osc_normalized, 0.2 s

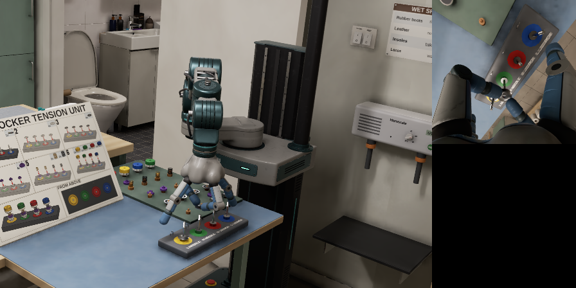R 597 231 78, -1 0 -100, 27 96 -1, 17, tips 0 -17 127, 109 0 149, 0 18 127, -110 0 149. Base. Camera 1753 1059 722, -78 -54 -31, -59 80 9

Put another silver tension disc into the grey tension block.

[0.008, 0.007, -0.046, 0.000, 0.000, 0.000, 0.98, 0.000, 0.000, 0.000, 0.000, 0.000, 0.000, 0.000, 0.000, 0.000, 0.000, 0.000, 0.000, 0.000, 0.000, 0.000]
